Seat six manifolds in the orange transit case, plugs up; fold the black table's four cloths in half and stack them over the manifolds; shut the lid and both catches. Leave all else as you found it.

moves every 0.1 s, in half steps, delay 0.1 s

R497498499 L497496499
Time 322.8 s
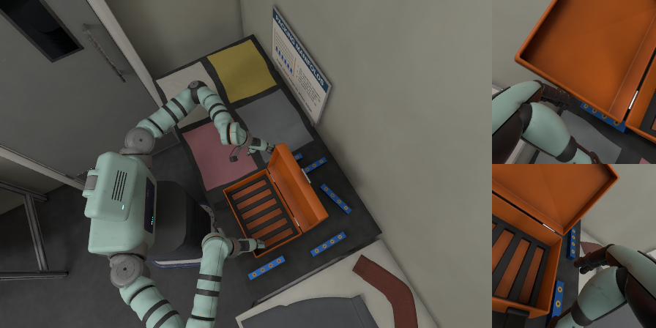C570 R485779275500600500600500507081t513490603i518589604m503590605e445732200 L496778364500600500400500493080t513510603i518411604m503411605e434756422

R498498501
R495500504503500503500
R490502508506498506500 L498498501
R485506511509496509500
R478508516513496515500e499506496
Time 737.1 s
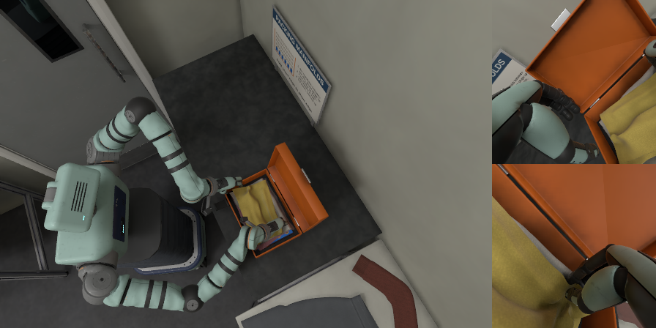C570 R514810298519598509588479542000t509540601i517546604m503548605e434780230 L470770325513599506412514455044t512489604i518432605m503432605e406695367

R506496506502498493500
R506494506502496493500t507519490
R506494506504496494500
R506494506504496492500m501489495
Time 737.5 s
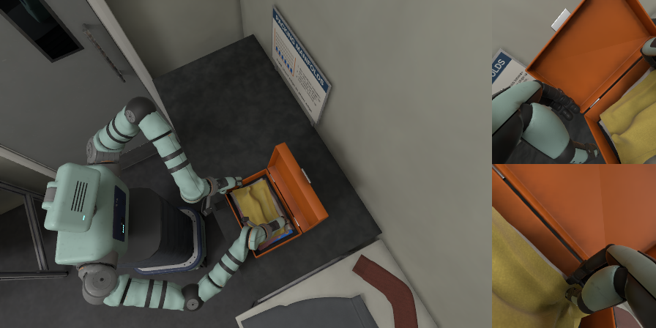C570 R516810299523597512586474544000t509540601i517546604m503548605e434780231 L470770325513599506412514455044t512489604i518432605m503432605e406695367

R506494506502498493500
R504494505501498496500
R501494504501498497500i500483492
hold
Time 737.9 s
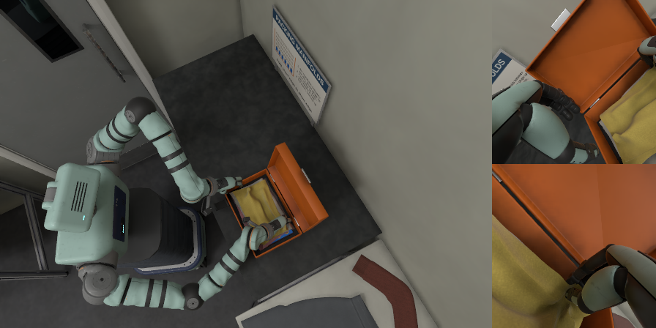C570 R518809301527595514584470545000t509540601i517546604m502548605e434780232 L470770325513599506412514455044t512489604i518432605m503432605e406695367

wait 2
Rt507517491i499485493m502491495
R500498500t505507498i500492497m502495498
Rt504494502i499501500m501500499
Rt502490503i498505501m500501500
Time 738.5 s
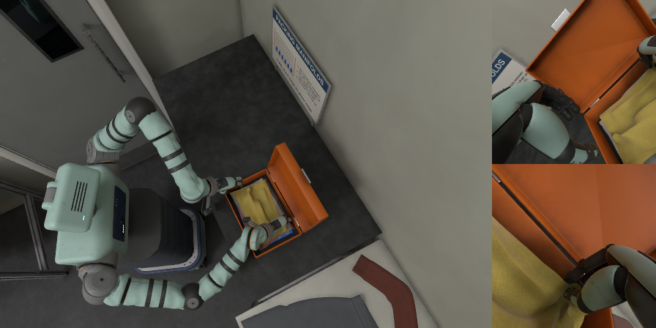C570 R518809301527595514584470545000t510539601i520544604m503548606e434780232 L470770325513599506412514455044t512489604i518432605m503432605e406695367

Rt503489503i498505501m500501499
Rt503491503i499504501
R498496501501500497500t501494501i500504500m500504500
R498494501504500494500t500497500
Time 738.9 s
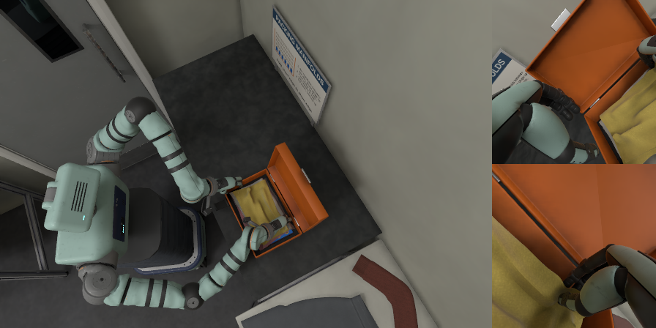C570 R518809301527595514584470545007t513529605i517549605m504549605e434780232 L470770325513599506412514455044t512489604i518432605m503432605e406695367

R499494503504500494500t500497499i500504499m500505500
R501494504t500497500i500504500m500504500
R503492503
R501492502
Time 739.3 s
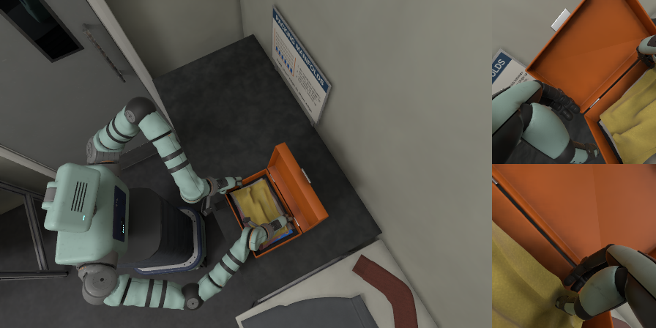C570 R519809301530594516583466544016t513525604i518554605m504554605e434781232 L470770325513599506412514455044t512489604i518432605m503432605e406695367

R499492503t500499500
R501488502
R500484500t500499500i500501500
R498482501
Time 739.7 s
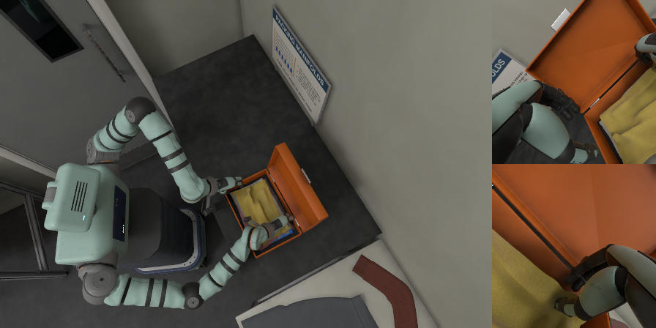C570 R520807301530594516583466544019t513524605i518555605m504555605e434780232 L470770325513599506412514455044t512489604i518432605m503432605e406695367

R496478501t500499500i500501500m500501500
R496476499
R493474498t500498500i500501500m500502500
R491472497
